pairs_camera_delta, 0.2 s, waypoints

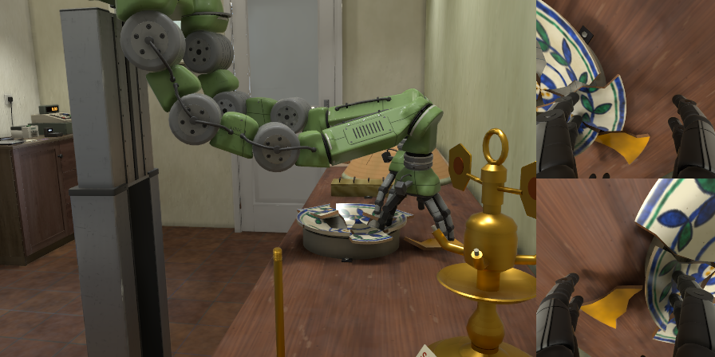R 328 117 1118, 4 95 30, -77 -16 61, 126, tips 19 -73 147, 18 73 147, -18 73 147, -18 -73 147. L 346 76 1260, -3 99 16, 88 -5 47, 126, tips 19 73 147, 18 -73 146, -18 -73 147, -18 73 146. Base. Camera 392, -3 -98 -19

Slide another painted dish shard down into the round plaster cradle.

R: position x=+0 y=+3 z=+0 rotation rx=-0.4 ry=+0.2 rz=-0.3 grip=-1 index index_x=+0 index_y=-3 index_z=+1 middle middle_x=+0 middle_y=-5 middle_z=+2 ring ring_x=+0 ring_y=+1 ring_z=+0 | L: position x=+0 y=+9 z=+2 rotation rx=+0.0 ry=+0.3 rz=+0.1 thumb thumb_x=+0 thumb_y=-1 thumb_z=-1 index index_x=+0 index_y=+0 index_z=+0 middle middle_x=+0 middle_y=+0 middle_z=+0 ring ring_x=+0 ring_y=+0 ring_z=+0 | base forward=+0 left=+0 turn_left=+0.0
